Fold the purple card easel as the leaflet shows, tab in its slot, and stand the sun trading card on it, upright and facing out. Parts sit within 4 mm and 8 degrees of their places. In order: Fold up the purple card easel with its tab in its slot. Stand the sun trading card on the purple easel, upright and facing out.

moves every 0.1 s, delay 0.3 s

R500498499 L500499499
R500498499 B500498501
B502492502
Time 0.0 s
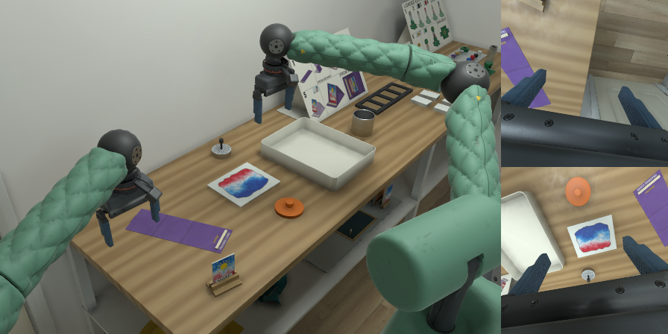C535 R519663551501600500427500432110e643628533 L436684453500600500427500432110e402646332

B503484505
B505475507
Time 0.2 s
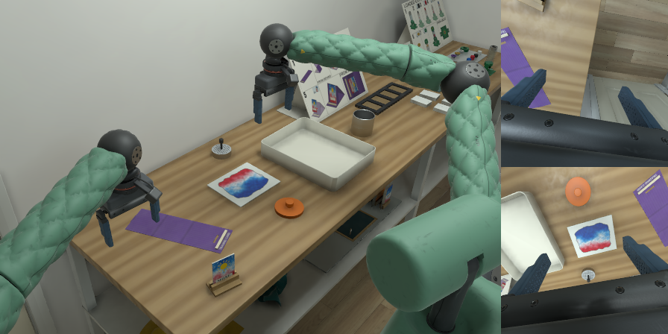C535 R519663551501600500427500432110e643628533 L436684453500600500427500432110e402646332

L503498501 B507467510
B508460511
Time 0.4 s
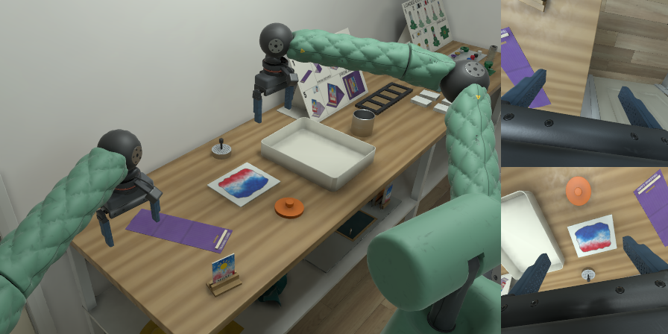C535 R519662553501600500427501432110e644628536 L437684454500600500427500432110e404646334

B509452514
B511448515
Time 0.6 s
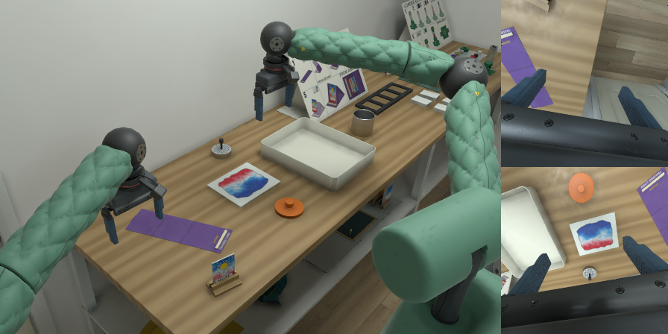C535 R521663558501600500428501431110e646628542 L440684457500600500428500431110e408646337

B512443517
B513439517
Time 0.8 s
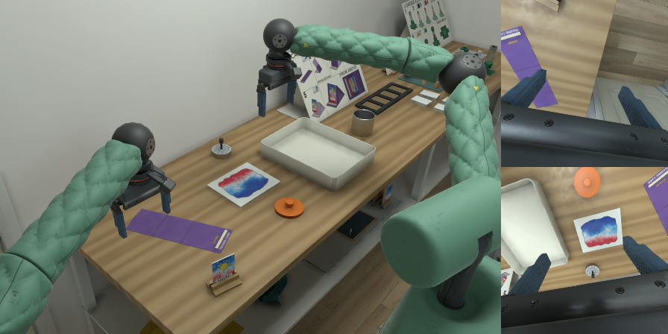C535 R523663565501600500429500429110e648628551 L444684463500600500429500429110e415646341

B513435518
B514433519
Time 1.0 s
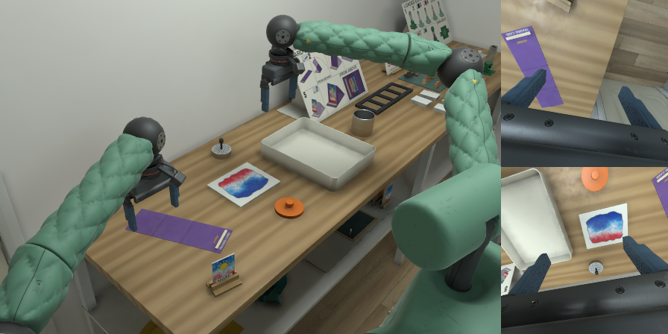C535 R525663573501600500431501428110e650628562 L449684469500600500431500428110e422646347

B514433519
B514434519
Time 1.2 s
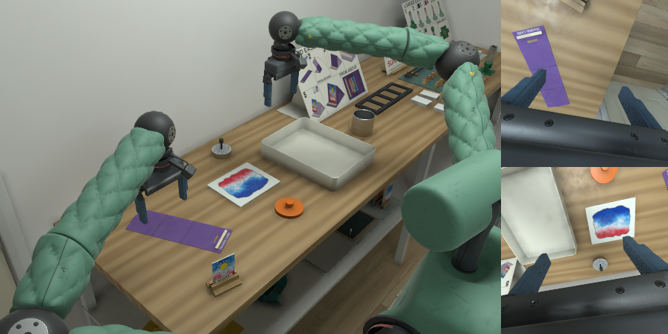C535 R527663582501600500433501426110e653628575 L454684476500600500433500426110e431646353

B513436519
B512440517
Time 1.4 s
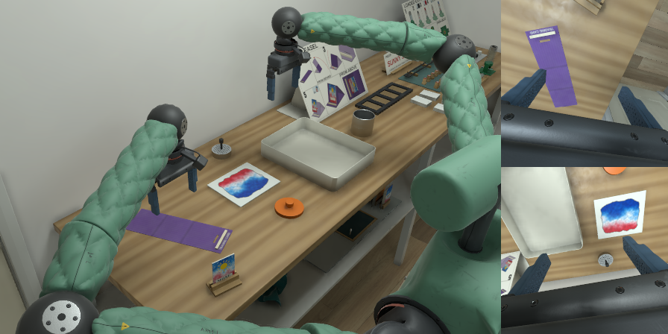C535 R530663592501600500435500424110e655628589 L459684484500600500435500424110e439646361

B511444515
B511448515
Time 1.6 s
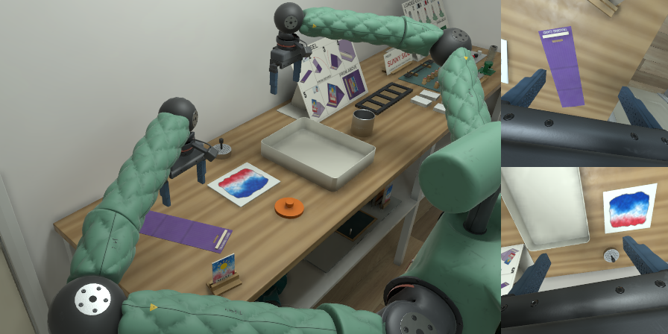C535 R531663602501600500437500422110e656628602 L464684492500600500437500422110e447646368

B510455513
B508460511
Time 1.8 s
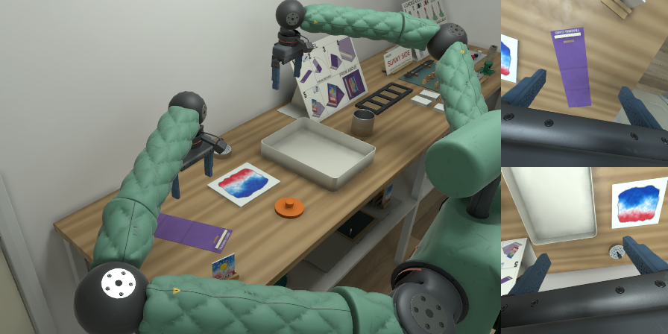C535 R533663611501600500439500421110e658628613 L468684499500600500439500421110e454646374

B506468509
B505476507
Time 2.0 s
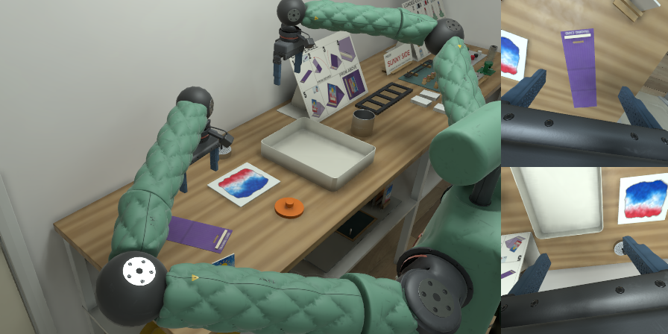C535 R534663618501600500441500419110e658628623 L471684505500600500441500419110e460646380

B503485505
hold
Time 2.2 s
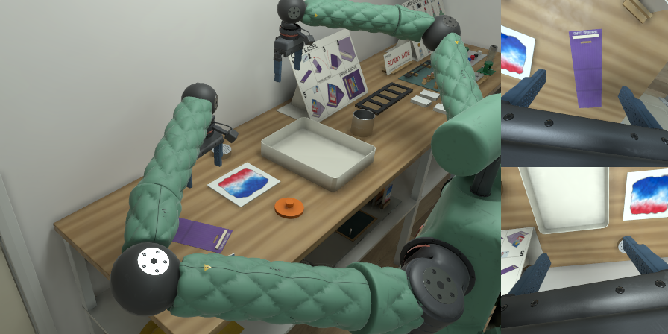C535 R534663623501600500442500419110e659628630 L473684509500600500442500419110e464646384

hold
hold
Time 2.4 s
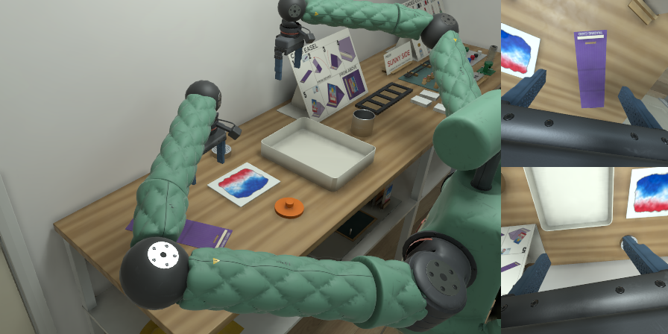C535 R535663625501600500442500418110e659628632 L474684511500600500442500418110e465646385

hold
hold
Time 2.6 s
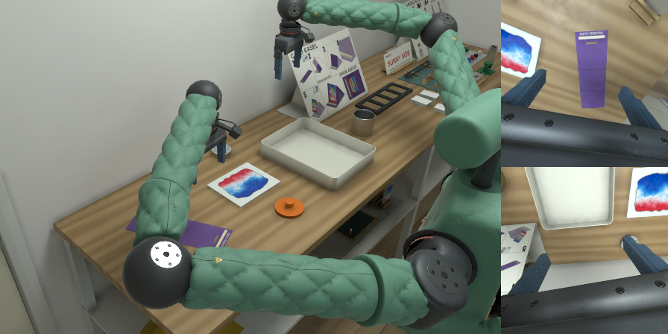C535 R534663625501600500443500418110e659628633 L474684511500600500443500418110e466646386

R498503490501499502460 L497501501
R493506477502499504460 L491504501500499500500
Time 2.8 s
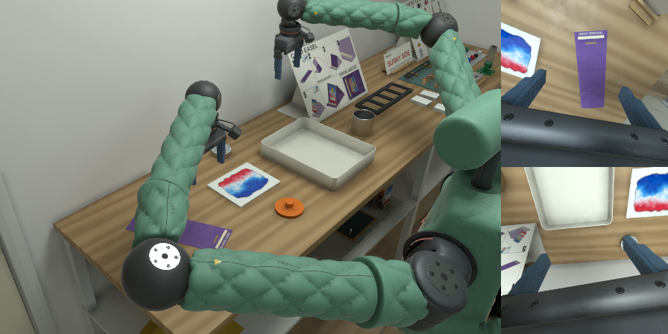C535 R534663625501600500443501418110e659628633 L474684511500600500443500418110e466646386

R488511462503498506460e488499499 L485507501500498500500
R484514454504498507465e485497498 L481509502500497500500
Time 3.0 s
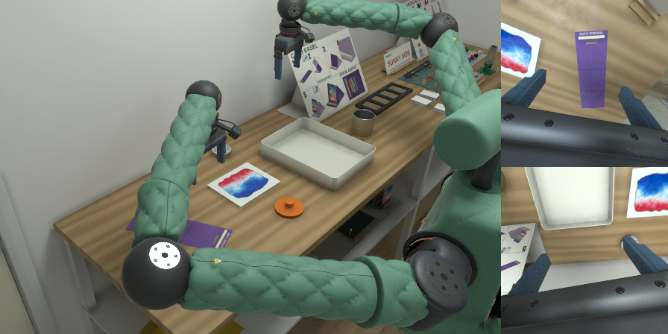C535 R534663624500600500443500418107e659628634 L474684511500600500443500418110e466646386

R483516449504497508500e482497498 L476511504500497500500
R483517447504497508500e480498498 L473513505500497500500
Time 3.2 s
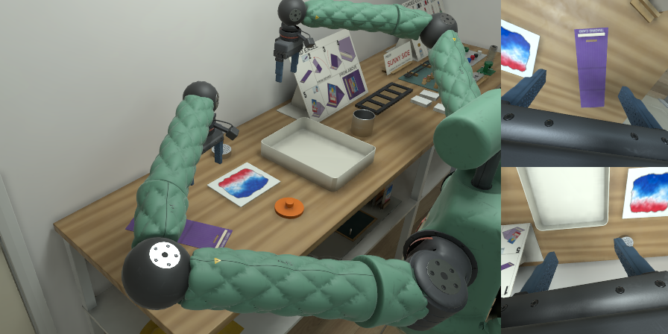C535 R531666617496600503444500417070e658628633 L471686512500600500444500417110e466647387

R483517449503497508500e478497497 L472513506500497500500
R483518448503497509500e475496495 L472514507501497501500
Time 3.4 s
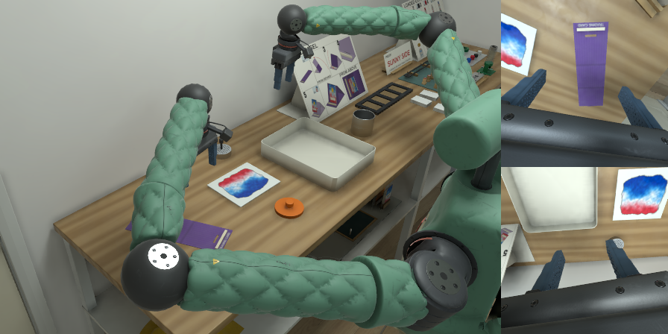C535 R528670606490599506446499416050e656627633 L466688513500600499446500416110e465648387

R483517450504497509500e473495494 L472513506501496501500
R484517449504497508500e469495493 L472513506500496501500
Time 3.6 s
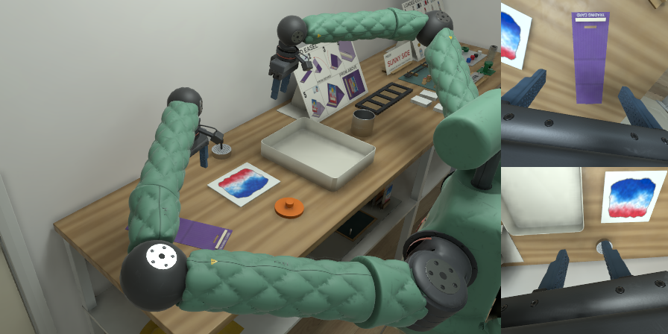C535 R524674595484598508448499415050e652625632 L459692514501600499448500415110e464650389

R483517447504497508500e466494492 L471513506500497500500
R483517448503497509500e464494490 L472514506500497500500
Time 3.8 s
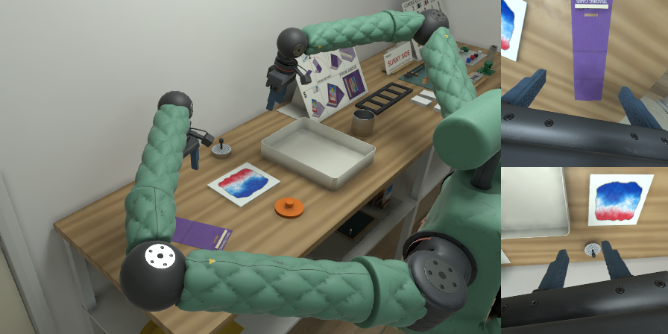C535 R520678585478597511449498414050e648624631 L453695516500600500450500413110e464651390

R483516448503497509500e462493488 L472514506500496501500
R483516448504497509500e459492485 L472513507500496501500
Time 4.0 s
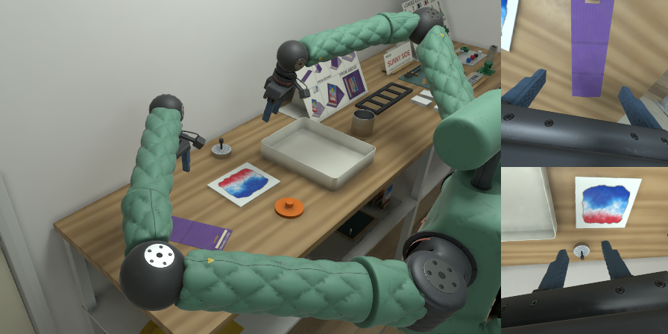C535 R516682574472595513451498413050e642622629 L447698517500600500452500412110e463653392

R484516449504497509500e457493483 L472513507501497501500
R484517448504497509500e454494481 L472514506500497500500
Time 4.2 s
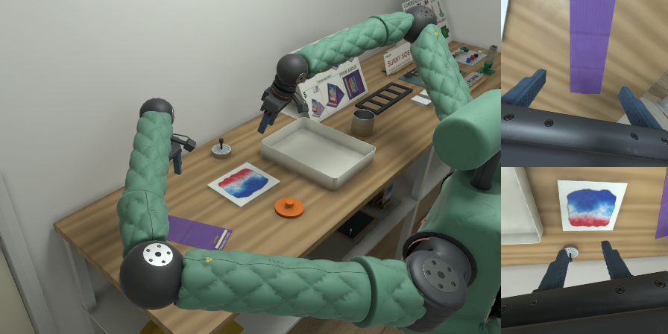C535 R512686563466593515453497412050e635619626 L441701518500600499455500411110e462654394

R484516449504497508500e453495479 L473514506500496500500
R483517449504497508500e450496475 L474515507500496501500
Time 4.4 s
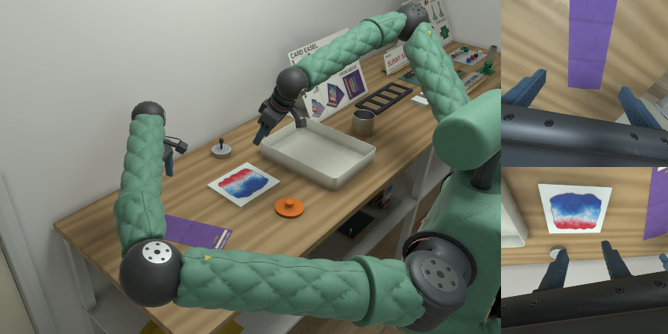C535 R510688555461591517455498411050e631618624 L436703520500600500456500410110e462655395

R484517449503497509500e450497473 L476519506500496501500
R484517448503497509500 L478521506500496501500
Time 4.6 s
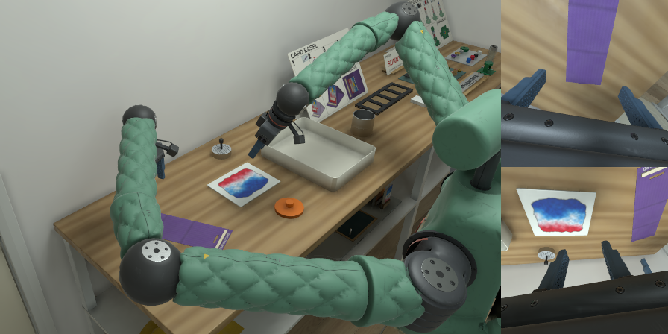C535 R505693542454587519457498410050e618614617 L428708521501600500459500409110e461657399

R484516449504497509500 L482524505500497501500
R484518449504497509500 L486526504500497501500
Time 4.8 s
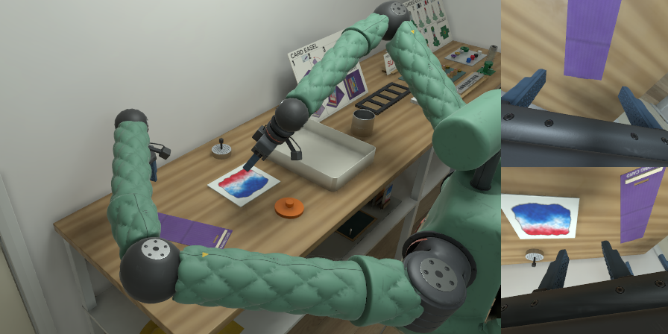C535 R502696534450584521459498409050e613614614 L424711522500600500461500408110e461658400

R483522454504497509500e449509465 L490524503501497500500
R482528461505497509500e450514466 L495519503501497500500
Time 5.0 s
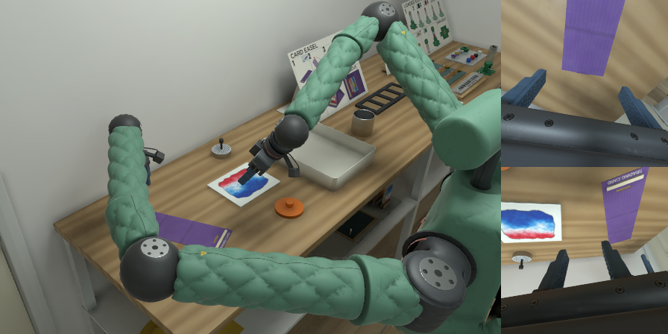C535 R497701520443579522461498408050e597612604 L419717524500600499464500407110e460662404

R481536471505497510500e452523471 L498515502
R481540482504497510500e458530480 L499509501500499501500
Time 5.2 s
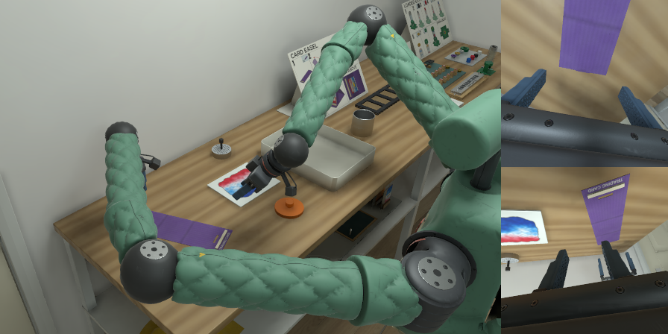C535 R495704512439576523463498407050e592612600 L416722524500600500466500406110e459663404

R485534493503497507500 L501504501
R491524499502498505500
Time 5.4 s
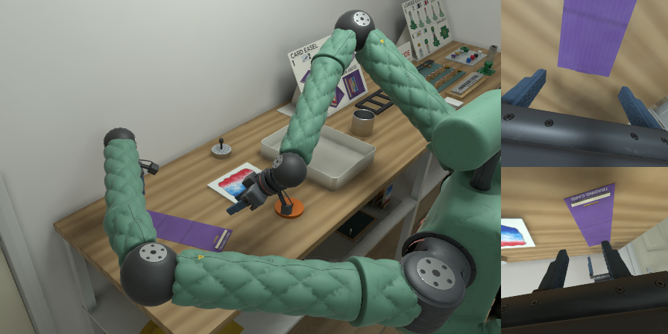C535 R490711504434571524465499406050e582614592 L415726524500600500467500405110e459666405

R497512501501499503500
hold
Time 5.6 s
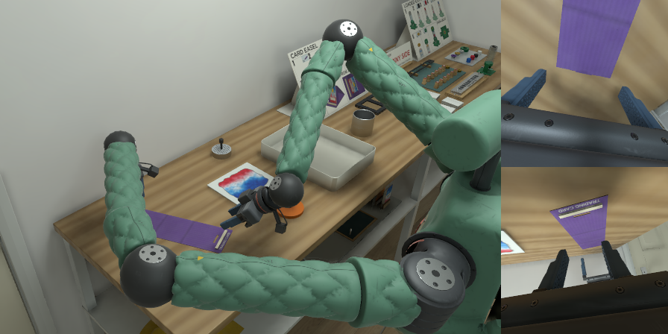C535 R486720501429566525467500406050e573619587 L415728525500600500468500405110e459667405

L501498499
hold
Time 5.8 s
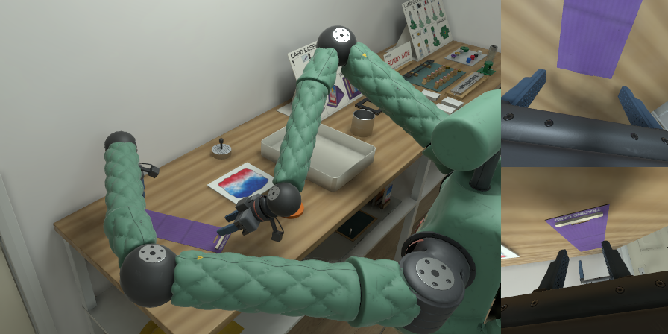C535 R484725501426563525468500405050e568624586 L415728525500600500468500405110e459667405

hold
hold
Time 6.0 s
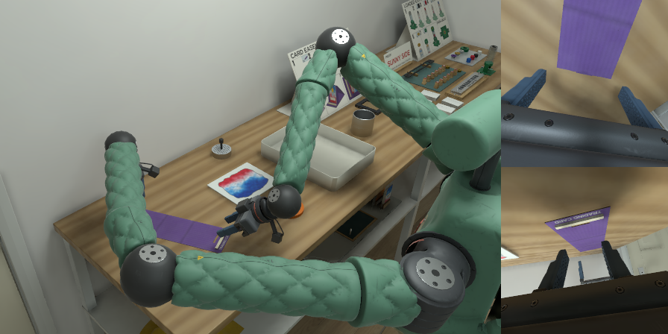C535 R484725501426563525468500405050e568624586 L415728525500600500468500405110e459667405

R502498501 L502497501
R502497502 L503496501
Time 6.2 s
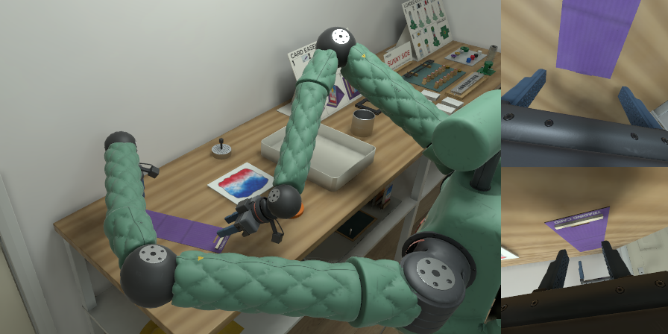C535 R484725501426563525468500405050e568624586 L415728524500600500468500405110e459667405

R502497501
hold
hold
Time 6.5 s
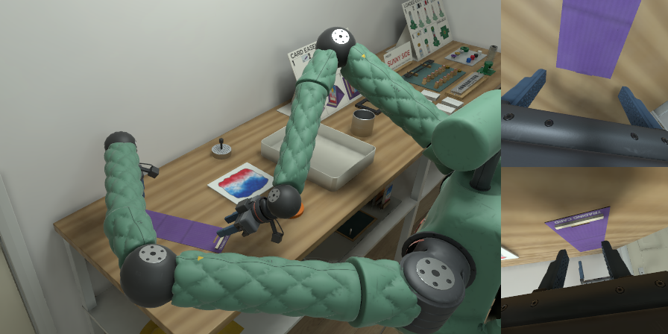C535 R484725501426563525468500405050e568624586 L415728525500600500468500405110e459667405

hold
R497508502 L500507501e499505508
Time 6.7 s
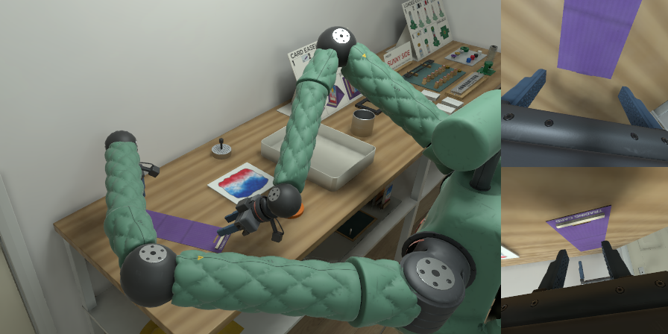C535 R484724502426563525468500405050e569624587 L415728525500600500468500405110e459667405

R492517503 L500516501e498509510
R492523503 L500522501e498512509
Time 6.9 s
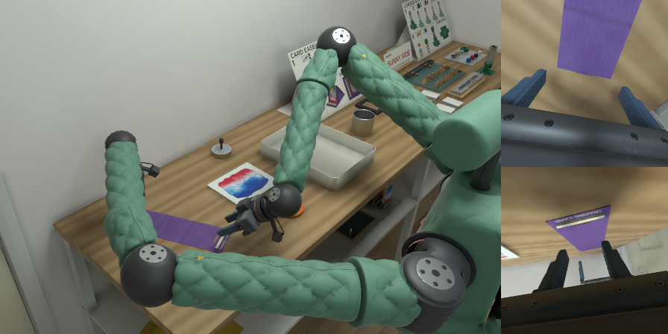C535 R484724502426563525468500405050e569624586 L415728525500600500468500405110e459667405

R495521503 L500521500
R500515501 L501513499
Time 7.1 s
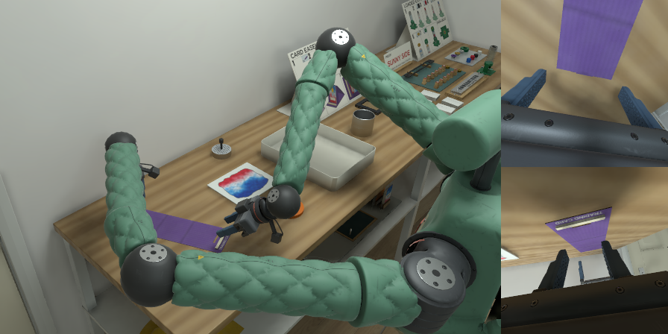C535 R483728502426563525468500405050e567626586 L415731525500600500468500405110e459667406

R502509500 L502507500
L502502500
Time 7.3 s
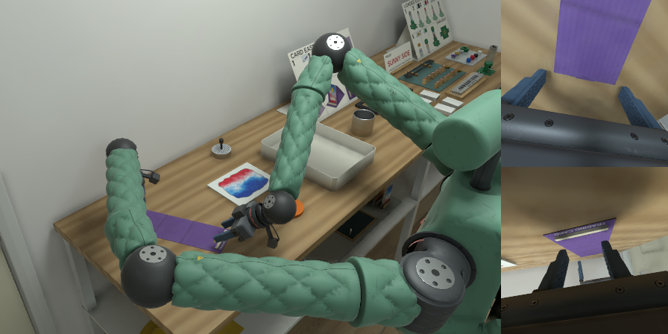C535 R481732503426563525468500405050e565628586 L415735525500600500468500405110e459668406

hold
R500503501
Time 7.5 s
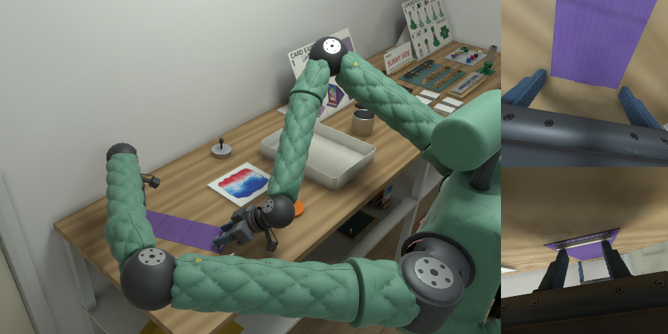C535 R481735503426563525468500405050e564631586 L415738525500600500468500405110e458670406

hold
L501501500500499500493
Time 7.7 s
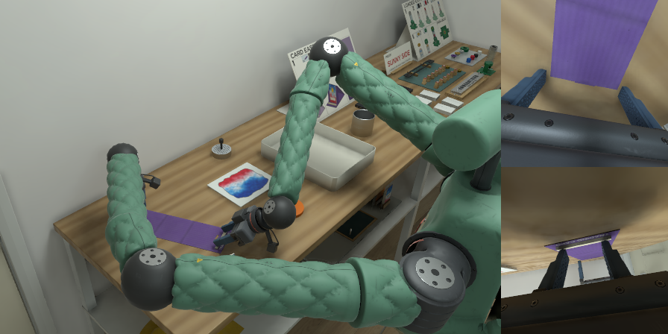C535 R481735503426562525468500405050e564632586 L415738525499600500468500405110e458670406

hold
hold
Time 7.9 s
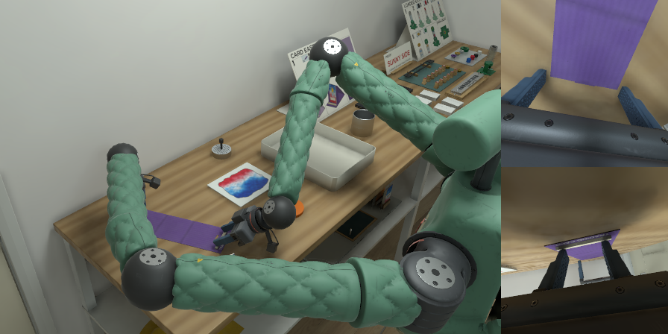C535 R481735503426562525468500405050e564632586 L415738525500600500468500405110e458670406

hold
L502501500500500500493
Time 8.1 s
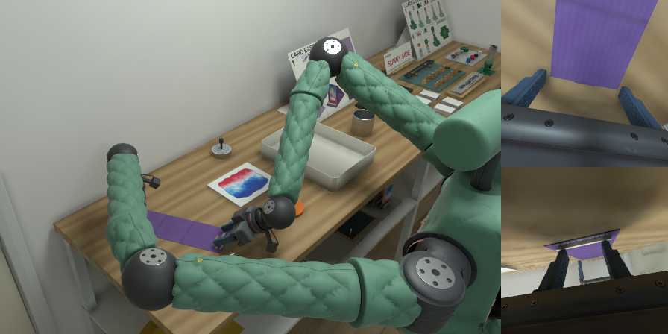C535 R481735503426562525468500405050e564632586 L415738525500600500468500405110e458670406

hold
L502501500500500500493
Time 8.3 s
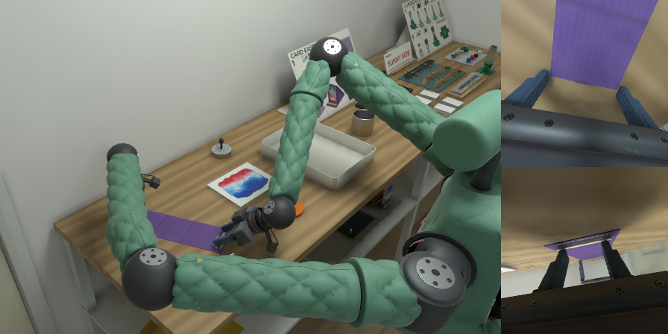C535 R481735503426562525468500405050e564632586 L415738525500600500468500405103e458670406

hold
L501500500
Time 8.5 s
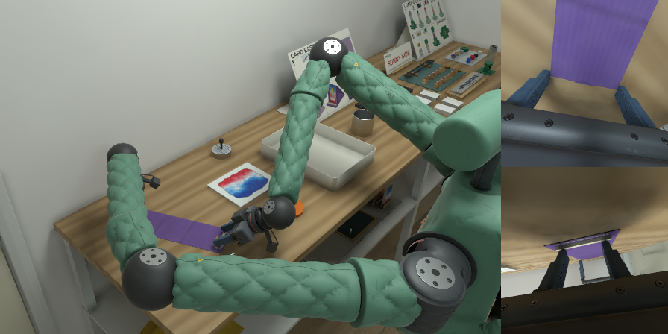C535 R481735503426562525468500405050e564632586 L415738525500600500468500405099e458670406

L501491500
L502480500
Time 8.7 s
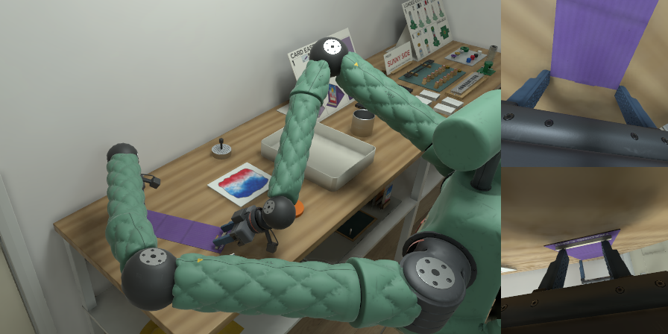C535 R481735503426562525468500405050e564632586 L415738525500600500469500405099e458670406

R502503500 L504468499
L506463499e502486502
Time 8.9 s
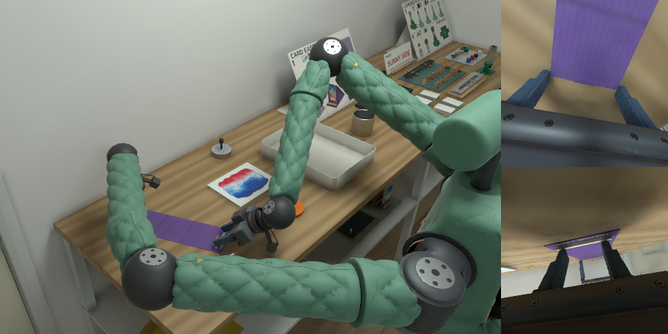C535 R481735503426562525468500405050e564632586 L415737525500600500469500405099e458670406

L509464498501501501504
L509470498501501502500
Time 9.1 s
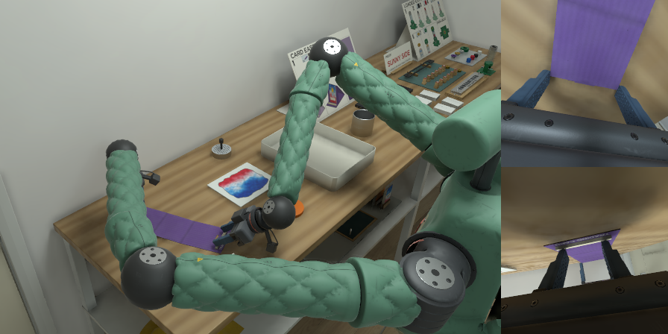C535 R481735503426562525468500405050e564632586 L415734525500600500469500405099e459669406

L508478498502500505500
L505487499503500508500
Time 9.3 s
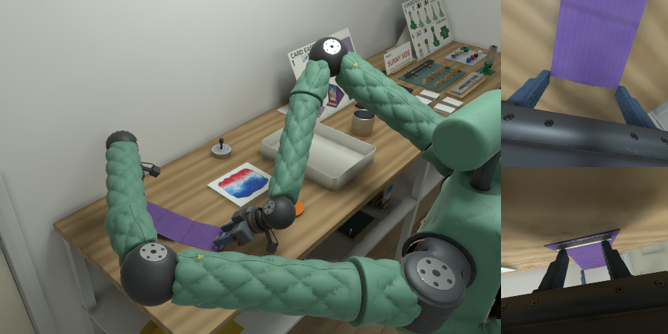C535 R481735503426562525468500405050e564632586 L417725524499600500468500405099e459664405

L505489499505500512500
L505488499505500515500
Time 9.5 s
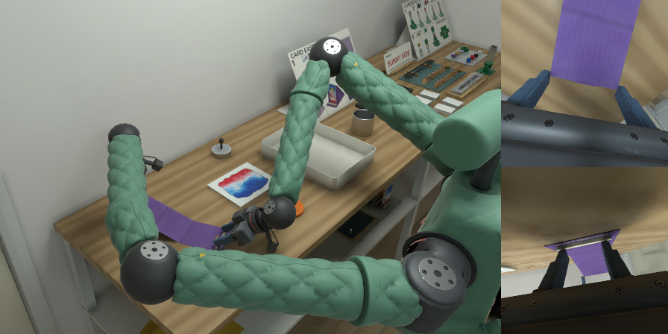C535 R481735503426562525468500405050e564632586 L418720524496600501468499405099e460662403

L508486498506501518500
L510484497506501518500e504492482
